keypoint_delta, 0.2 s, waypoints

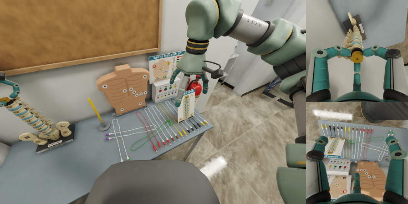R 128 251 326, 0 100 0, -100 0 -2, 142, tips 0 -82 147, 71 41 147, -71 41 147. L -626 301 317, 1 100 0, 56 -1 -83, 34, tips 0 25 132, 22 -12 132, -22 -12 133. Base. Camera 1431, 0 69 72, 100 0 0

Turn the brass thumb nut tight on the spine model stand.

R500500500t500500500i500500500 L500500500503499497497499504t500499499i500500500m500500500 B500500500
